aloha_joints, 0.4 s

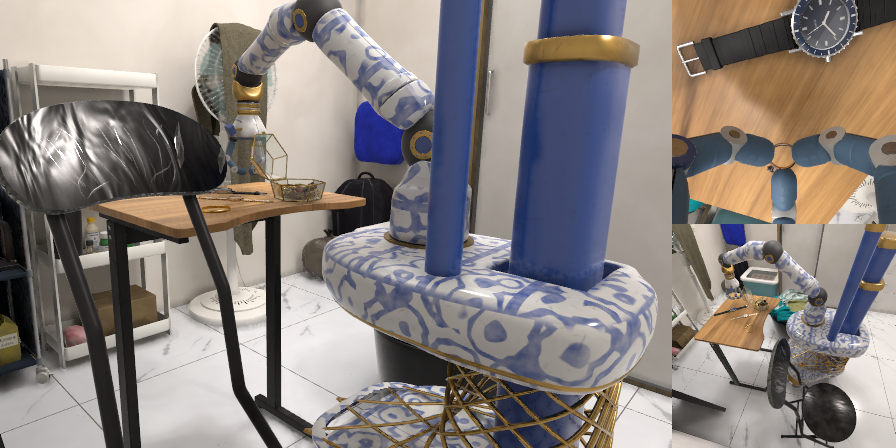R joints -13 42 -27 73 19 69 -9, 614 -27 728, 0 0 -100, 100 -9 0, 15, tips 0 -16 133, 13 7 133, -13 7 132. Torso joints 274. Base. Camera -406 757 875, 66 -72 -21, -74 -68 2
[-0.229, 0.730, -0.469, 1.282, 0.330, 1.203, -0.160, 0.10, 0.000, -0.016, 0.133, 0.013, 0.007, 0.133, -0.013, 0.007, 0.132, 0.274, 0.000, 0.000, 0.000]

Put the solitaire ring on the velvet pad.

[-0.058, 0.753, -0.444, 1.174, 0.302, 1.259, -0.389, 0.00, 0.000, -0.011, 0.130, 0.006, 0.003, 0.128, -0.007, 0.003, 0.128, 0.274, 0.000, 0.000, 0.000]
